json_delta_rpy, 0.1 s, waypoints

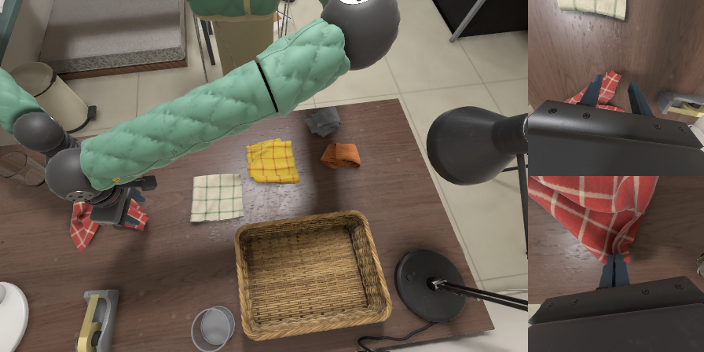R 666 -403 25, 0 0 -100, 33 -94 0, 2. L 817 -201 132, 0 0 -100, 100 -4 0, 46. Base. Camera 991 111 740, -40 -2 -92, -1 100 -1

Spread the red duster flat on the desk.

{"right": {"position": {"x": 18.2, "y": 28.2, "z": 0.0}, "rotation": {"roll": 0.1, "pitch": 0.1, "yaw": 2.0}, "grip": 0.00}, "left": {"position": {"x": 11.1, "y": 29.7, "z": -0.1}, "rotation": {"roll": 0.1, "pitch": 0.1, "yaw": 2.5}}, "base": {"forward": 0.0, "left": 0.1, "turn_left": -2.0}}
